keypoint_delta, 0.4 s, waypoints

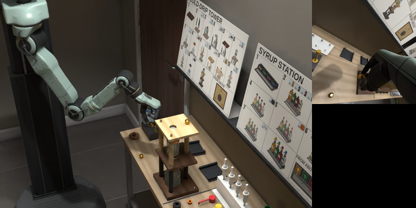R -35 1292 1869, 0 98 -18, 100 -1 -3, 6, tips 19 38 148, 21 72 150, 8 54 76, -13 51 68. Base. Camera 1520, -1 54 84, 100 1 0

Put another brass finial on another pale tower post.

R517376416504500500491501501t501509497i501490497m500500500r500500501 B500500500
